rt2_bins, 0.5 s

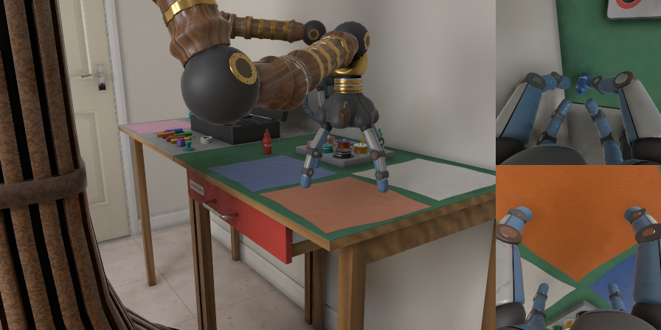R 513 -286 858, 0 0 -100, 0 100 0, 195, tips 0 -110 179, 109 0 179, 0 109 179, -109 0 179. L 839 185 899, 21 0 -98, -69 -71 -15, 46, tips 0 33 179, 32 0 179, 0 -32 179, -33 0 179. Base. Camera -126 -1003 1134, 46 85 -26, 87 -48 -3

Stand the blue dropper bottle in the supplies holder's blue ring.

0 128 128 128 128 128 128 0 128 128 128 128 128 128 128 128 128 128 128 128 128 128 106 128 128 128 195 128 128 128 128 128 128 128 128 128 128 128 128 128 128 128
